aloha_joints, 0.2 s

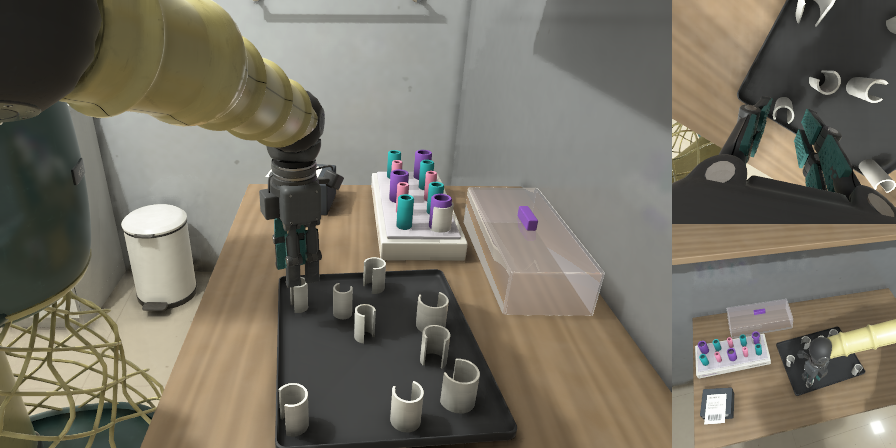R joints 129 50 47 131 102 66 -123, 548 -198 87, -1 1 -100, 22 -98 -1, 42. Torso joints 555. Base. Camera 489 -894 526, 15 87 -47, 99 -17 0
[2.245, 0.871, 0.822, 2.293, 1.778, 1.154, -2.145, 0.38, 0.555, 0.000, 0.000, 0.000]

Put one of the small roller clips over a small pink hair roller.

[2.238, 0.869, 0.818, 2.294, 1.769, 1.147, -2.140, 0.38, 0.555, 0.000, 0.000, 0.000]
